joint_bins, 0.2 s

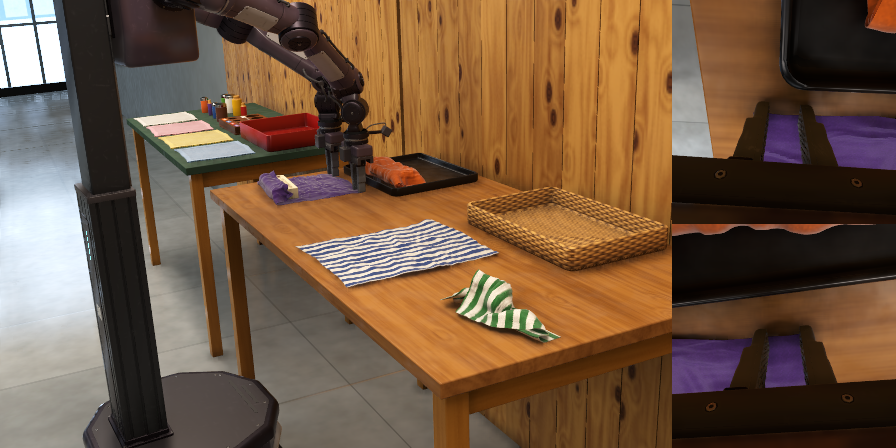R joints 69 -5 -127 33 -52 14 -34, 552 -59 13, 0 0 -100, -10 -99 0, 26. L joints 68 3 -124 31 -52 16 -55, 578 144 13, 0 0 -100, -10 -99 0, 25. Torso joints 880. Base. Camera -461 -1933 588, 43 85 -30, 88 -46 -6

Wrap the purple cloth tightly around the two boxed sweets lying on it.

128 128 128 129 128 127 128 61 128 127 128 128 128 128 128 58 128 128 128 128
